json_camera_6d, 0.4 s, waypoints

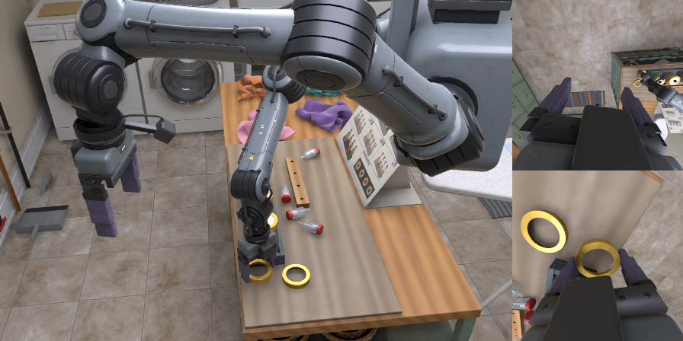R 5 268 1424, 2 81 59, -78 38 -49, 76. L -209 54 805, 3 80 59, 16 -59 79, 94. Base. Camera 1121, -3 -80 -59
{"right": {"position": [0.005, 0.268, 1.424], "rotation": [0.626, 0.451, -0.636, -0.780, 0.384, -0.494], "gripper": 0.076}, "left": {"position": [-0.209, 0.054, 0.805], "rotation": [-0.987, -0.074, 0.146, 0.161, -0.589, 0.792], "gripper": 0.094}, "base": [0.000, 0.000, 0.000]}

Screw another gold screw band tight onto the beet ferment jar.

{"right": {"position": [0.002, 0.172, 1.377], "rotation": [0.731, 0.385, -0.563, -0.681, 0.447, -0.580], "gripper": 0.066}, "left": {"position": [-0.209, 0.054, 0.805], "rotation": [-0.987, -0.073, 0.146, 0.161, -0.589, 0.792], "gripper": 0.094}, "base": [0.000, 0.000, 0.000]}
